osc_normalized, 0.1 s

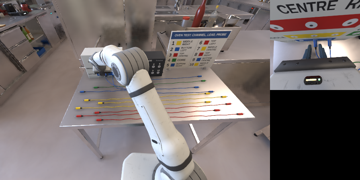R 672 421 66, 51 8 -86, 14 -99 -1, 24. Base. Head 3 46. Camera 4 154 591, 70 4 -72, 5 -100 0

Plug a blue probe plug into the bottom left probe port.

[-0.042, 0.028, 0.021, 0.002, -0.005, 0.094, 0.56, 0.000, 0.000, 0.000, 0.000, 0.000]
